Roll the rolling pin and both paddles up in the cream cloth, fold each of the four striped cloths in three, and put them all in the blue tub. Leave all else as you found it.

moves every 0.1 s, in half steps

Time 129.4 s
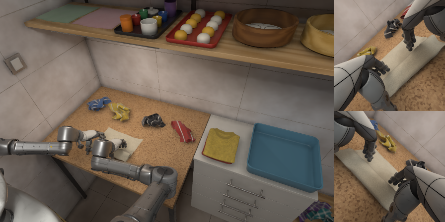C545 R415743417499600497523503597104t509490633i525608636m506613635r488613631e486693346 L382743432498600498441497419104t509510633i524388635m506387635r488387631e285677384

R498454492508502498500i500504499 L501454493506498494500
R498460492511502496500 L498460492509496492500
R500476491514504497500 L497474490513496490500
R500492488519504496500 L495492491515496489500
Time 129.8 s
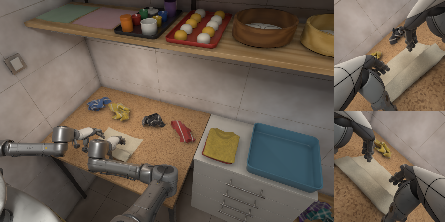C545 R415736416501600507525493597104t509490633i525612635m506613635r488613631e487691346 L382735431505600505443507418104t509510633i525388635m506387635r488387631e281676382

R505504488520504495500 L492506493517496490500
R505512488518504495500 L491512496517496490500
R506514490514504497500 L491514496514498492500e489524472
R503508494508502498500
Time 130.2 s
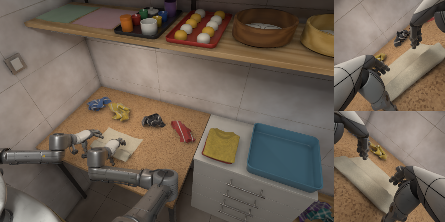C545 R416738415505598518527481594104t509490633i525612635m506613635r488613631e487694344 L380738431510598516446519418104t509510633i525388635m506387635r488387631e278681375

L499502498503500498500
hold
hold
L501498497
